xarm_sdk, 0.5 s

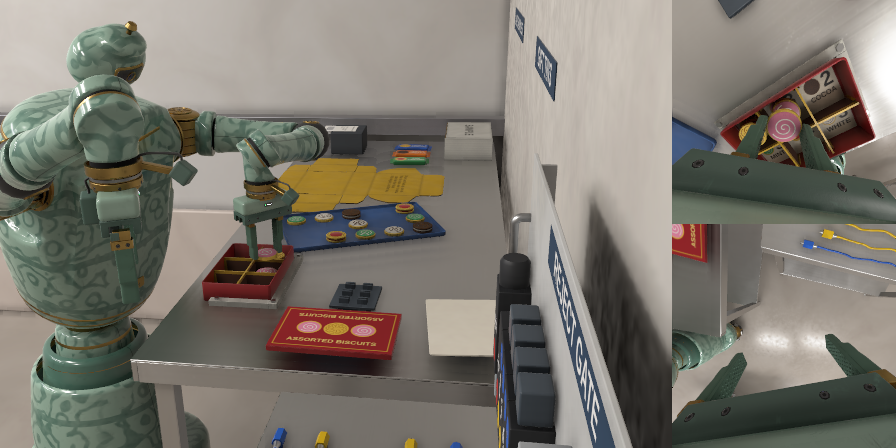R 641 -438 268, 0 1 -100, 71 -70 -1, 110. L 465 90 72, 0 1 -100, -42 -91 -1, 46. Base. Camera 1315 -1042 651, -48 80 -35, 86 50 -3
right.set_servo_cartesian([641.3, -437.8, 268.4, -179.7, -0.3, 45.5])
right.set_gripper_position(850)
left.set_servo_cartesian([465.1, 90.1, 71.6, -179.6, 0.1, -24.6])
left.set_gripper_position(357)
base.move(0.0, 0.0, 0.0)

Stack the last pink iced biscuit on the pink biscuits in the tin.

right.set_servo_cartesian([641.1, -437.4, 268.6, -179.7, -0.3, 45.5])
left.set_servo_cartesian([465.1, 85.2, 67.7, -179.9, -0.1, -24.7])
left.set_gripper_position(339)
base.move(-0.1, 0.0, 0.0)
